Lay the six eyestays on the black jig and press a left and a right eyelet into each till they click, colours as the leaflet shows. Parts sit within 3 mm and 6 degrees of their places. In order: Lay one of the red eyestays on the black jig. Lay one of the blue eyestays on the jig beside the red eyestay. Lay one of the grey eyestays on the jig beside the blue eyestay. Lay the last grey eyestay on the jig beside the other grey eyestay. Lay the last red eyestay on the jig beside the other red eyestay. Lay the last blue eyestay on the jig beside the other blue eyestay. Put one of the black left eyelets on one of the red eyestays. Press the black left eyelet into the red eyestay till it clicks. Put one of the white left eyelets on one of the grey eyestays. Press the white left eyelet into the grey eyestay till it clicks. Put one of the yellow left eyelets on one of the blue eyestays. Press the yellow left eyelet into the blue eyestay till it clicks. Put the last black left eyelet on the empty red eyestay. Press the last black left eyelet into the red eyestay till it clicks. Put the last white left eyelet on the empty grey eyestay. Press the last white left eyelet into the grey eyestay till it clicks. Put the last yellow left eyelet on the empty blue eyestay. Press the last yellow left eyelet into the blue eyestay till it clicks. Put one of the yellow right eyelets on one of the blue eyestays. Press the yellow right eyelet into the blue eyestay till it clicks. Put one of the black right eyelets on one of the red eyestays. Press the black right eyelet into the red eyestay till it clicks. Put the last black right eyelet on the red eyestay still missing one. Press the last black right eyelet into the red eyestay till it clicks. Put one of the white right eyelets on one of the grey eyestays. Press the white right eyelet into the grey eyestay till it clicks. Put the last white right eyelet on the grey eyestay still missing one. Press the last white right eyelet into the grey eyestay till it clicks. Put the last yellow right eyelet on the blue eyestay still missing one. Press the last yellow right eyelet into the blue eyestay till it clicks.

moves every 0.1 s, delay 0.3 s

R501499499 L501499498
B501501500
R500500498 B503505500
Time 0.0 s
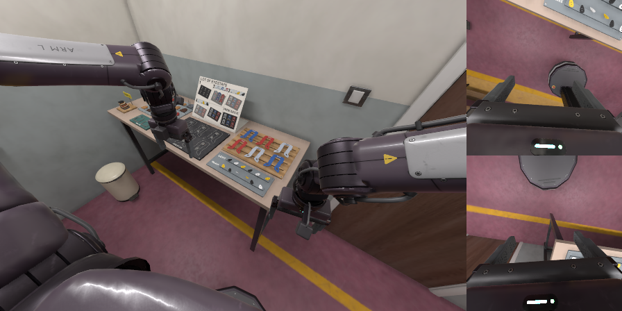C544 R542620298500600500406500535110e578497253 L449599353500600500594500465110e405512294 E521544

B507510500
R499500500 B510515500
B513520501
B517525501
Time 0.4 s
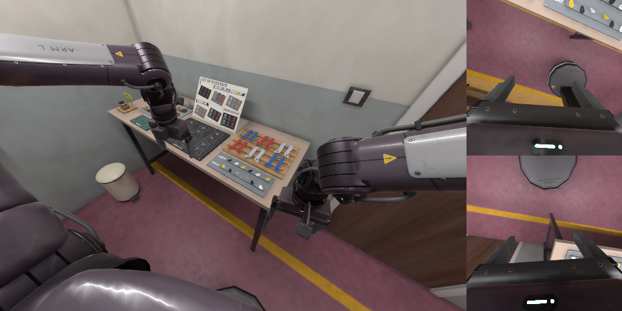C544 R542620298500600500406500535110e577498253 L449599353500600500594500465110e405512294 E521544

B520529501
B522533500
B525536500
B527540501
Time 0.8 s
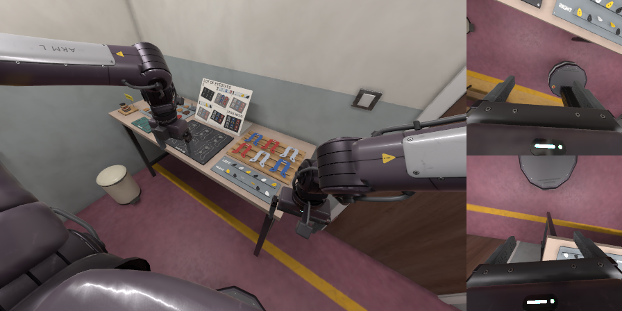C544 R542620298500600500406500535110e579498252 L449599353500600500594500465110e406512293 E521544

B529544501
B532547501
B534550501
B535553501
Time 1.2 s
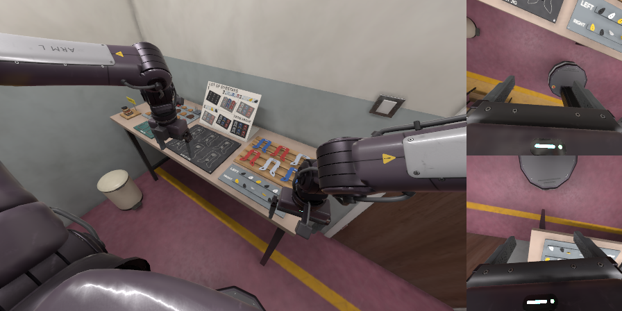C544 R542620298500600500406500535110e579498251 L449599353500600500594500465110e406512292 E521544

B537555501
B538556502
B539558502
B540559501
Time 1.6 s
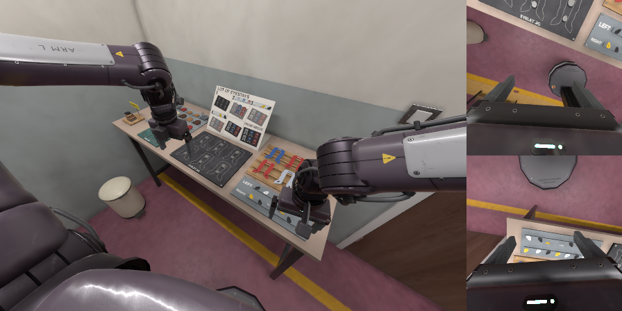C544 R542620298500600500406500535110e580498250 L449599353500600500594500465110e407512291 E521544

L500499499 B540559501
B540559501
B540559501
B539558501
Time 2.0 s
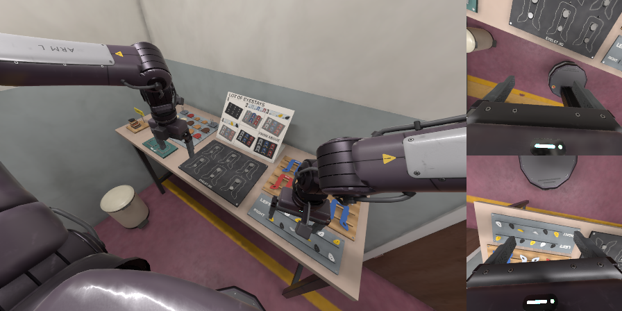C544 R542620298500600500406500535110e580498250 L449599353500600500594500465110e407512291 E521544

B538557501
B538556501
B537554501
B535551501
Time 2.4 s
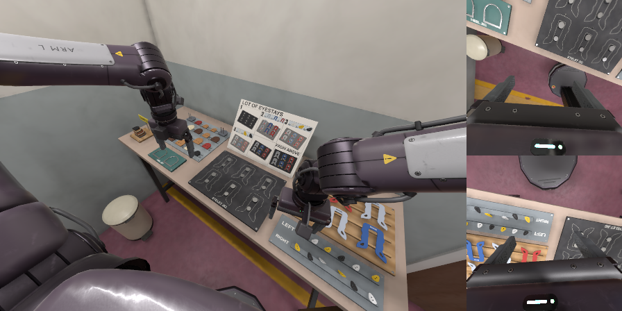C544 R542620298500600500406500535110e580497249 L449599353500600500594500465110e407512291 E521544

B533549501
B531546501
B528543501
B526539501
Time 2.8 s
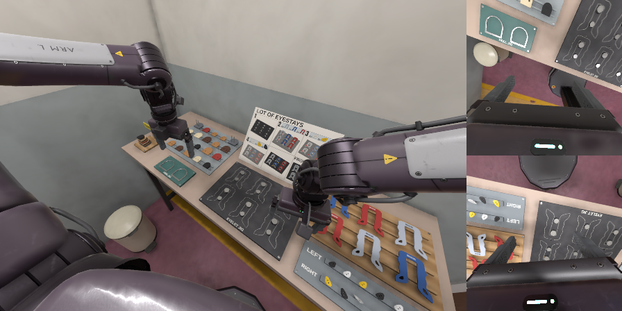C544 R542620298500600500406500535110e580497249 L450599353500600500594500465110e407512291 E521544

B524535501
B521531501
B518527501
B515522500
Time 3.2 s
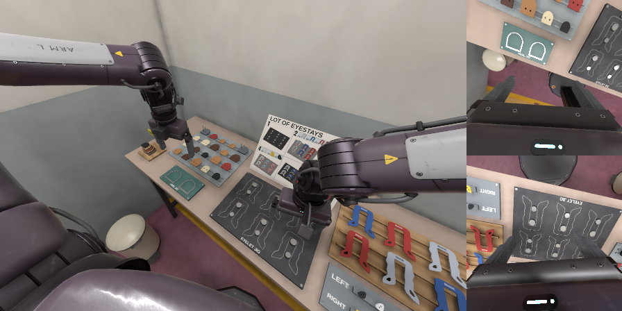C544 R542620298500600500406500535110e580497250 L450599353500600500594500465110e407512292 E521544

B512518500
B509513500
B506508500
hold
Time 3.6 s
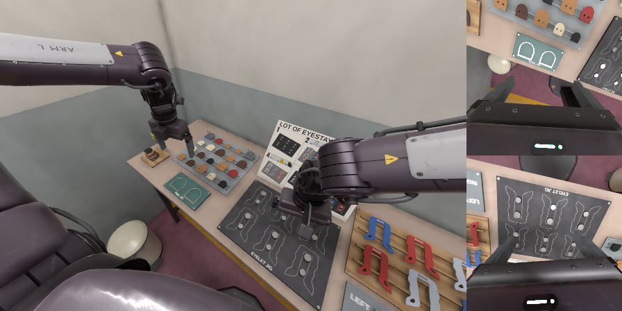C544 R543620297500600499406500535110e579497251 L450599353500600500594500465110e406512292 E521544

hold
hold
hold
hold
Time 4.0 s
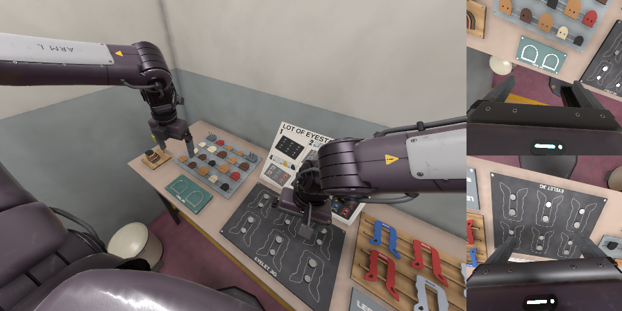C544 R542620297500600500406500535110e578497252 L450599353500600500594500465110e405512293 E521544

hold
hold
hold
hold
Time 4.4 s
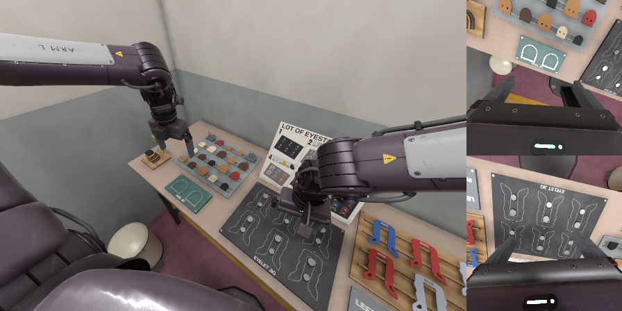C544 R542620298500600500406500535110e578498253 L449599353500600500594500465110e405512294 E521544

E499500
E485502
E458507
E425513
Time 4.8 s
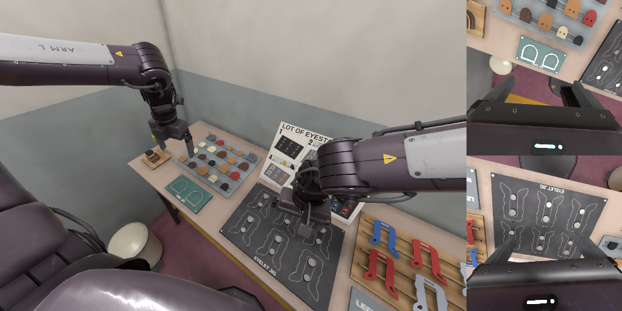C544 R542620298500600500406500535110e578497253 L449599353500600500594500465110e405512294 E521544

E395518
E376521
E371521
E381520
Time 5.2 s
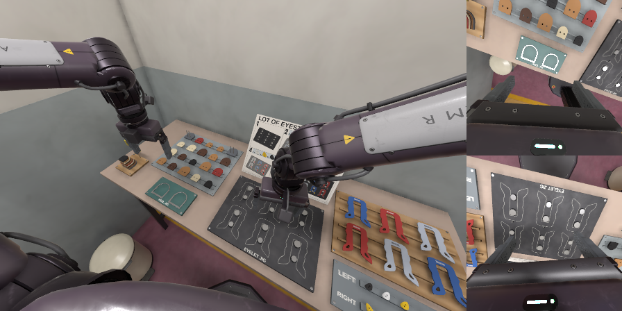C546 R527619306500600500401500515110e572497269 L425599340500600500599500485110e394511273 E509546

E405516
E440510
hold
hold
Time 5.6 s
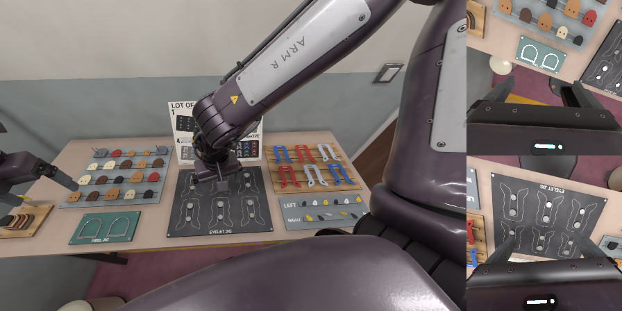C551 R484617310500600500408500461110e541495301 L379597286500600500592500539110e387510213 E477551

hold
hold
hold
hold
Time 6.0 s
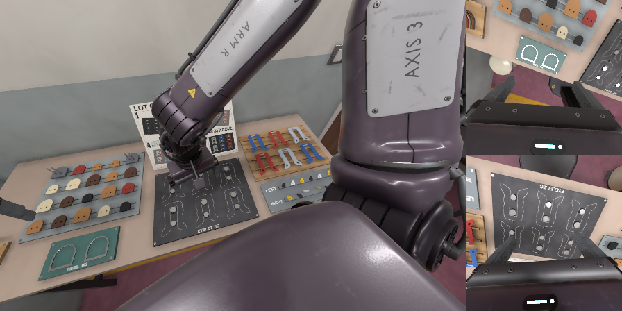C553 R472617307500600500415500448110e530495307 L372596268500600500585500552110e391509196 E469553

hold
R501500500500501500500
R499500500499504501500
R496499500498509503500e505507511
R494499502498514505500e509511516
R493499505497519505500e511514520
R491499506496525506500e514518524
R491499509494530507500e519523527
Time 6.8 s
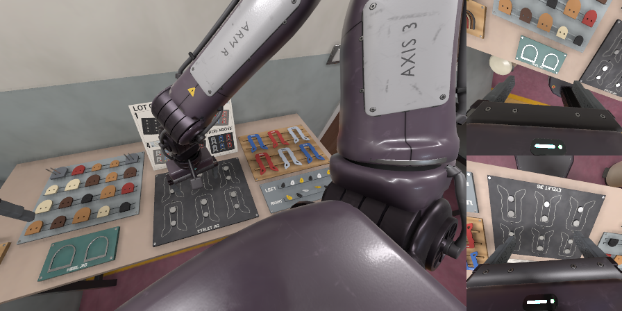C553 R471617307498600498411498454110e531496309 L372596268500600500585500552110e391509196 E469553

R493500514493535507500e523527528
R496501520492539506500e526531527
R501504525491543505500e530536526
R507507530490547504500e533539523
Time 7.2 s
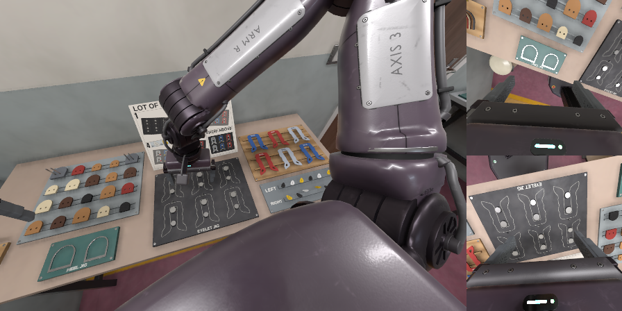C553 R467617310488599494401487490110e538504319 L372596268500600500585500552110e391509196 E469553

R515510534489550503500e535541518
R524514538488553501500e537541512
R533518539488554499500e538542507
R542522538489554497500e539539501
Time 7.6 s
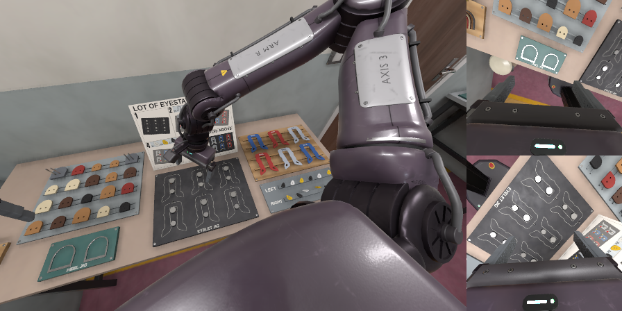C553 R466618321476597493418484555110e552519330 L372596268500600500585500552110e391509196 E469553

R552525535489553495500e538536495
R558526531490551494500e536534491
R563527526492549493500e534528487
R566526520493546492500e532523484
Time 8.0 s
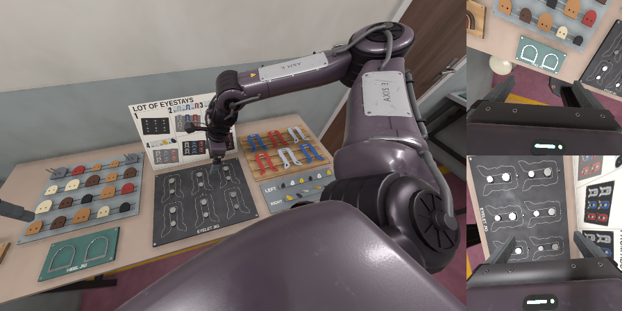C553 R480627338473596497487499599110e570537333 L372596267500600500585500552110e391509196 E469553

R566523513494542491500e529519483
R562519508495538491500
R556515504497532492500
R548512501498526492500
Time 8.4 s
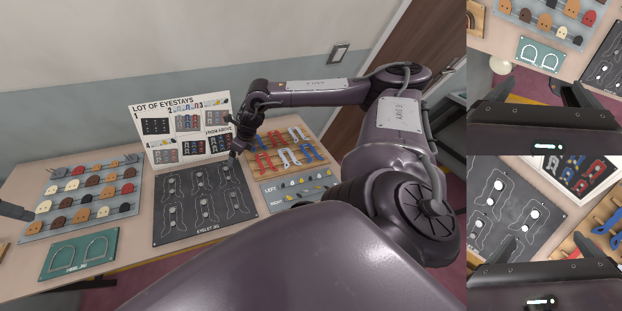C553 R507639351482598501560510579110e587550327 L372596267500600500585500552110e390509196 E469553

R538509498498520493500
R526505498499513495500
R513502499500507498500
R505500499
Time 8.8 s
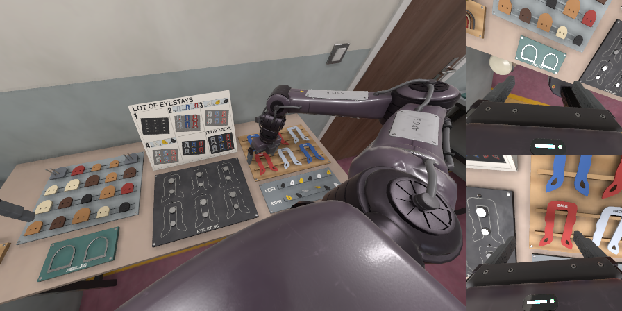C553 R532646353495600501592504539110e597554319 L372596268500600500585500552110e390509196 E469553

hold
hold
hold
hold
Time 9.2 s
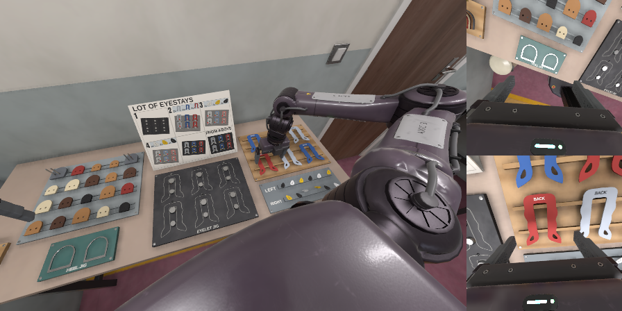C553 R540648353499600500597501526110e599555316 L372596268500600500585500552110e390509196 E469553

R500499498
hold
R500498498
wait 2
R500501499500500500474
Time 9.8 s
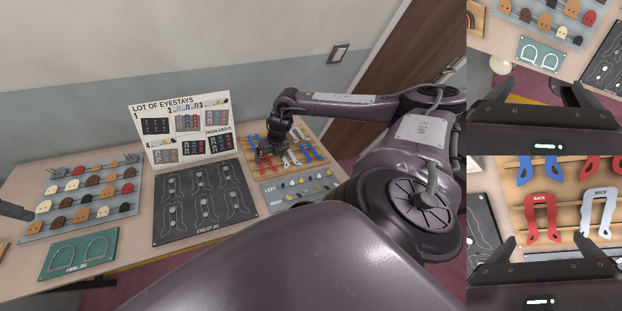C553 R540648353500600500596500527110e599555316 L372596268500600500585500552110e390509196 E469553

R499506499
R499512498
R499518497
R499520498
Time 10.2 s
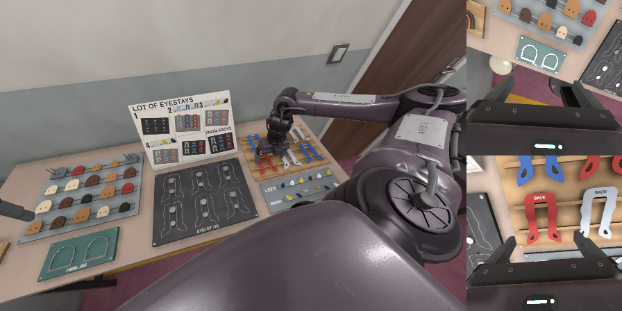C553 R540648353500600500596500527110e599555316 L372596268500600500585500552110e390509196 E469553

R499517499
R499513499
R500510498
R501507498
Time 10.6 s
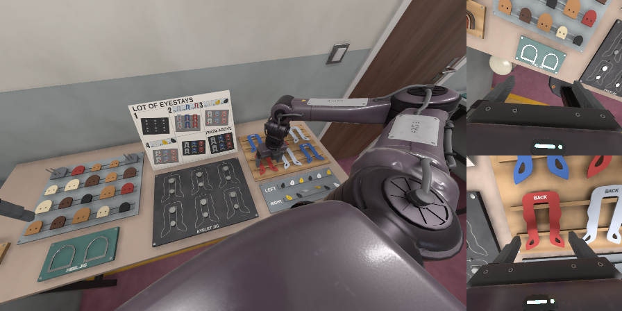C553 R539655352500600500596500527083e598556318 L372596268500600500585500552110e390509196 E469553

R500504499
hold
hold
hold
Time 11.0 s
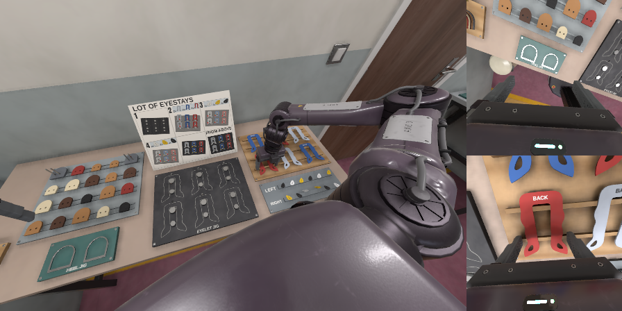C553 R539660352500600500596500527084e596557319 L372596268500600500585500552110e390509196 E469553

R500501499
R500500499500500500471
hold
hold
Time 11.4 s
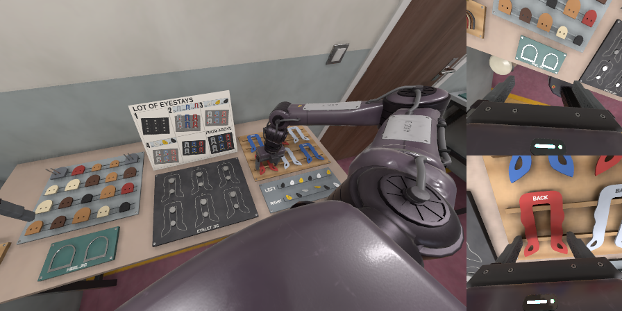C553 R539660353500600500596500527084e596557320 L371596268500600500585500552110e390509197 E469553

hold
hold
R500500499
L500500499
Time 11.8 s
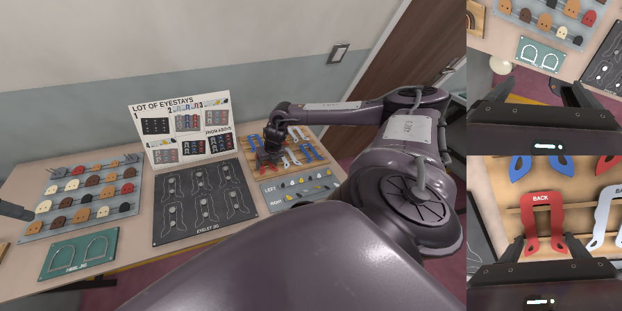C553 R539660352499600500596501527071e596557319 L372596268500600500585500552110e390509196 E469553

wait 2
R500492499
R499485497
R493480489
R485480479
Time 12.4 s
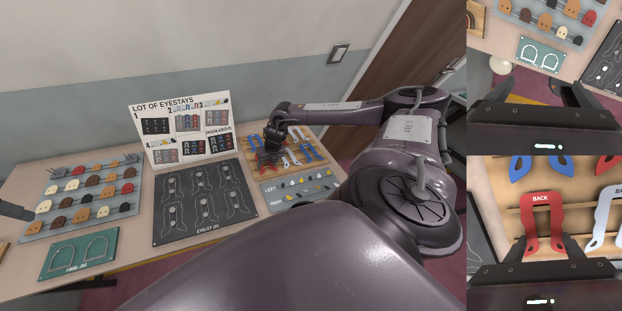C553 R539660352500600500596500527066e596557319 L371596268500600500585500552110e390509196 E469553

R477485470
R471492462
R468496458
R468499458
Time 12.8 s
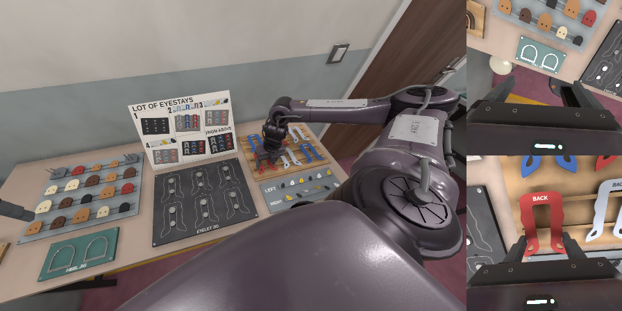C553 R535652348500600500596500527066e597556318 L371596268500600500585500552110e390509196 E469553

R468500458
R469500458
R469501459e461502523
R470503460e453497523
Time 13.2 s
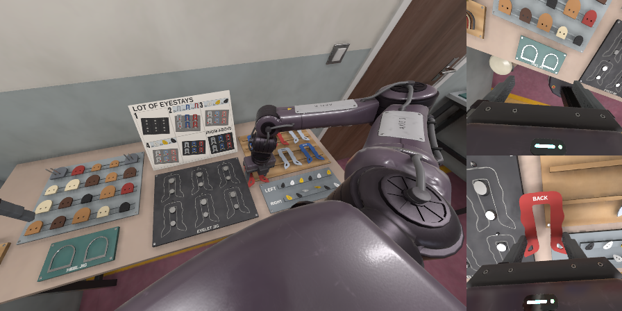C553 R522650330500600500596500527066e591557324 L371596268500600500585500552110e390509196 E469553

R475507466e456501518
R481510474e464507511
R489512484
R496511492
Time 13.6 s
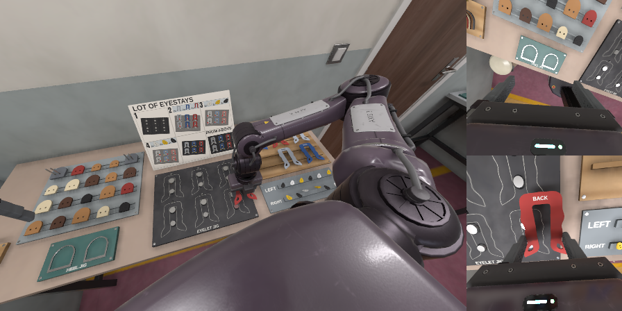C553 R508651312500600500596500527066e573557334 L372596268500600500585500552110e390509196 E469553

R500507497
hold
hold
hold
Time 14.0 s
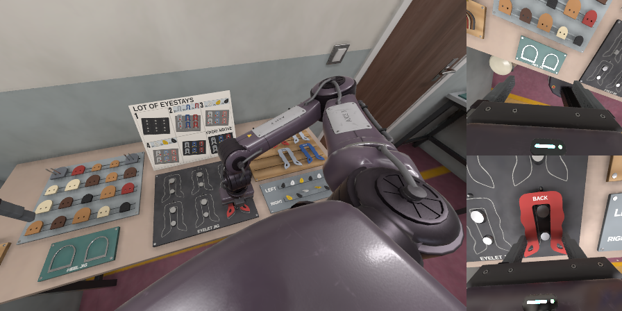C553 R502656304500600500596500527066e563561337 L372597268500600500585500552110e391509196 E469553

hold
hold
hold
R502500500
hold
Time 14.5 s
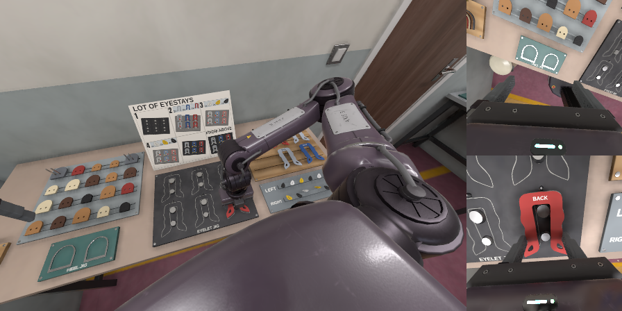C553 R502657304500600500596500527066e563561337 L372597268500600500585500552110e391509196 E469553

hold
hold
R501503500
R502506500
R502507500
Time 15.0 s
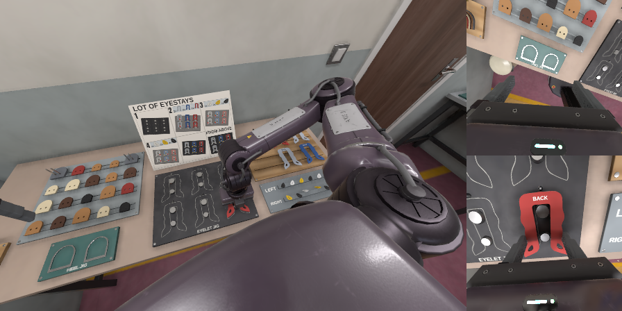C553 R502657305500600500596500527066e563561337 L372597268500600500585500552110e391509196 E469553

R501506500
R500505499
R500504499
R501502499
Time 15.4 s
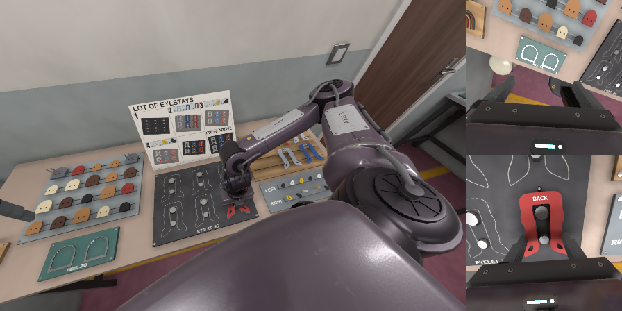C553 R503660305500600500596500527066e563563337 L372597268500600500585500552110e391509196 E469553

hold
hold
R501501500500500500510
hold
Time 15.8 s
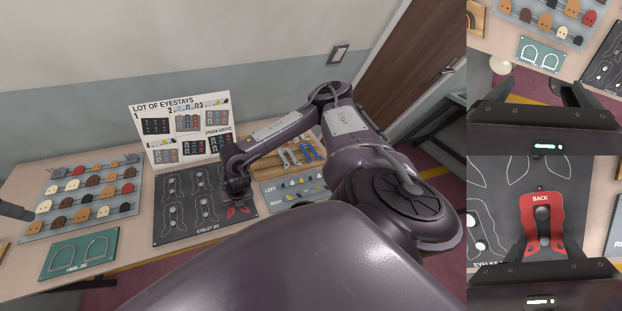C553 R503661305500600500596500527066e563564337 L372597268500600500585500552110e391509196 E469553

hold
hold
hold
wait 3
R503493500
